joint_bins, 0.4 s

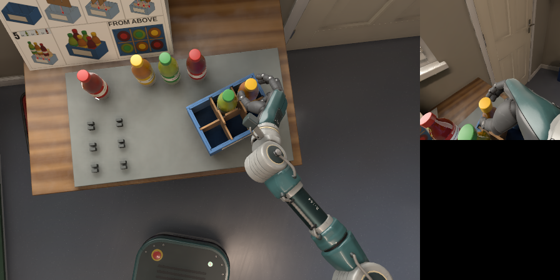R joints 69 47 -76 99 25 -54 128, 699 -123 174, 52 57 -64, 74 -67 0, 42, tips 15 18 124, 24 75 125, 7 76 125, -10 40 62, -21 39 58. Torso joints 675. Base. Camera 451 -65 1155, 10 2 -99, 16 -99 0

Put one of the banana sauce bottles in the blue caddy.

146 106 129 125 132 91 137 113 128 128 128 128 128 128 128 128 128 128 128 130 128 127 129 129 128 128 128
